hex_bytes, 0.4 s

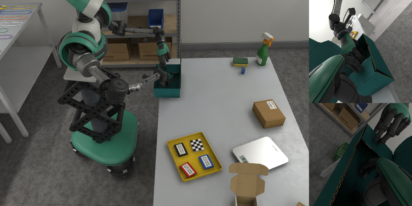R 8 1150 1321, 15 99 1, 15 -3 99, 44, tips 14 24 122, 23 87 125, 6 79 125, -10 40 64, -21 39 59. L 1 1094 1483, 24 94 -25, 5 25 97, 64, tips 15 -7 125, 24 -86 126, 6 -86 125, -9 -40 66, -22 -39 60. Base. Camera 1917, -4 70 72, 100 6 0

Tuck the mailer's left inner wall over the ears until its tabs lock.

80080080080080080074D8008008008008008008008008008008008008008008007DF8818905C076990257F8008008008037FE7F2800800800800800800800800800800800800
